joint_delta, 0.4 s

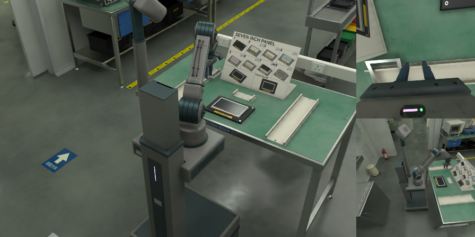R joints -21 42 9 86 -7 54 120, 575 257 67, -1 -1 -100, -100 -3 1, 34. Torso joints 462. Base. Camera -1066 -863 1218, 62 51 -60, 62 -78 -3

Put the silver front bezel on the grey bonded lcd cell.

R446614492294502588526500 B500500500
